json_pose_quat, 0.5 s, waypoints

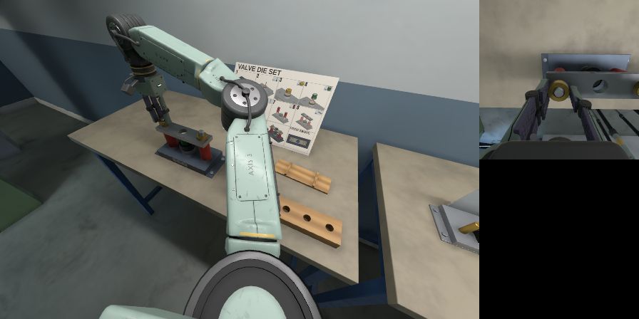R 696 378 161, 1 1 -100, -29 -96 -1, 36. Base. Head 10 46. Camera 236 13 471, 69 12 -72, 17 -99 0
{"arm": {"position": [0.696, 0.378, 0.161], "rotation": [0.004, -0.989, 0.148, -0.002], "gripper": 0.036}, "base": [0.000, 0.000, 0.000], "head": [0.171, 0.800]}

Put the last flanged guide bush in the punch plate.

{"arm": {"position": [0.696, 0.379, 0.150], "rotation": [0.007, -0.989, 0.147, -0.001], "gripper": 0.027}}
